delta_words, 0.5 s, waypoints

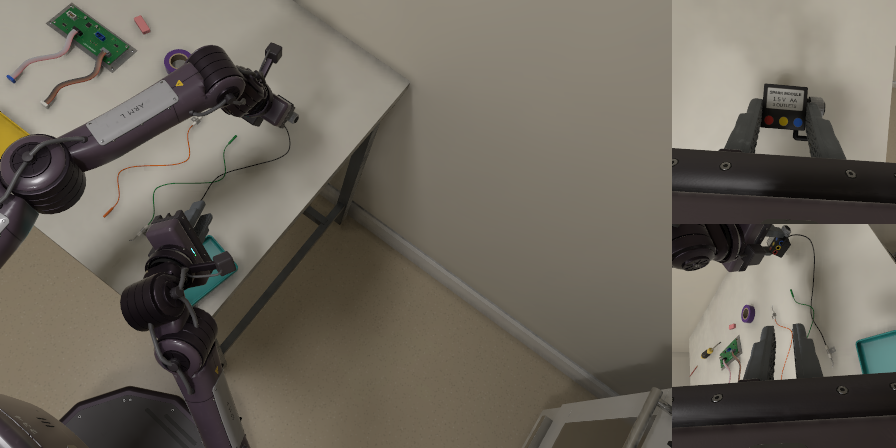R -115 923 357, 19 53 83, 43 72 -55, 16. L 2 1041 638, 32 86 40, 82 -4 -57, 39. Camera 1123, 11 93 35, 99 -11 0

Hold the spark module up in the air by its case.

R right 2 down 7 away 10 tipaway 0 L left 43 up 25 near 62 tipnear 16 ccw 12 tipright 6 close 9
